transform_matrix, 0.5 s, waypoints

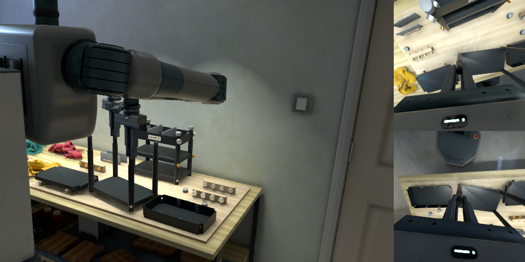R 427 106 1055, 0 0 -100, -5 100 0, 19. L 555 384 1055, 0 0 -100, 6 -100 0, 19. Base. Camera -410 -917 1511, 75 61 -26, 64 -76 5
right matrix: -0.999 -0.052 -0.001 0.427 -0.052 0.999 -0.002 0.106 0.001 -0.002 -1.000 1.055; gripper: 0.019
left matrix: 0.998 0.056 0.001 0.555 0.056 -0.998 0.000 0.384 0.001 0.000 -1.000 1.055; gripper: 0.019
base: 0.000 0.000 0.000

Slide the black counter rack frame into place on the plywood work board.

right matrix: -0.969 -0.247 -0.003 0.441 -0.247 0.969 -0.005 0.091 0.004 -0.004 -1.000 1.048; gripper: 0.000
left matrix: 0.969 0.248 0.003 0.511 0.248 -0.969 -0.008 0.388 0.001 0.009 -1.000 1.048; gripper: 0.000
